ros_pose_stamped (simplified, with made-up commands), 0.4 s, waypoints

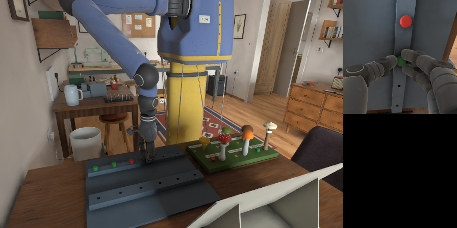R 569 -521 798, -11 1 -99, -99 -2 11, 7, tips 0 -16 177, 15 11 179, -15 15 178. Base. Camera 1310 -721 1293, -86 35 -36, 37 93 3
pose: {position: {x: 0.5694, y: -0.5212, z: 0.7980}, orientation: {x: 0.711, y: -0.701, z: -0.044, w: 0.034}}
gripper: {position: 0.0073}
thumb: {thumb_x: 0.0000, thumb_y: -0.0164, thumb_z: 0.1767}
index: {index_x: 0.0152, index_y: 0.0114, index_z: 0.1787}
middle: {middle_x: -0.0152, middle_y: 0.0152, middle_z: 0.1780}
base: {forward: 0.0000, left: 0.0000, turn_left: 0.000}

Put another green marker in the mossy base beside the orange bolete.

pose: {position: {x: 0.5701, y: -0.5212, z: 0.8016}, orientation: {x: 0.712, y: -0.700, z: -0.044, w: 0.033}}
gripper: {position: 0.0000}
thumb: {thumb_x: 0.0000, thumb_y: -0.0107, thumb_z: 0.1743}
index: {index_x: 0.0152, index_y: 0.0074, index_z: 0.1757}
middle: {middle_x: -0.0152, middle_y: 0.0102, middle_z: 0.1760}
